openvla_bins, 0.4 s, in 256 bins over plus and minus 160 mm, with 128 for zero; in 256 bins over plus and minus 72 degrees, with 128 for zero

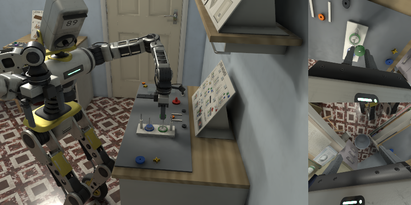R -352 40 841, -2 87 50, 49 -43 76, 110. L 42 59 1213, -2 87 49, -5 49 -87, 31. Base. Camera 1539, 2 -87 -50

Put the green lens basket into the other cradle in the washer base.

128 128 128 128 128 128 255 130 126 143 128 130 129 52 128 128 128
